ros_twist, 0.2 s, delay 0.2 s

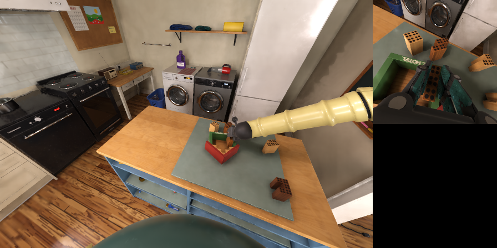R 761 -111 135, 68 8 -73, 11 -99 0, 24. Base. Camera 133 21 699, 74 20 -65, 26 -97 0

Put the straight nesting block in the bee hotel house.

twist: {linear: {x: 0.000, y: -0.002, z: -0.027}, angular: {x: 0.00, y: 0.00, z: 0.00}}
gripper: {position: 0.000}
cmd_vel: {linear: {x: 0.000, y: 0.000}, angular: {z: 0.00}}
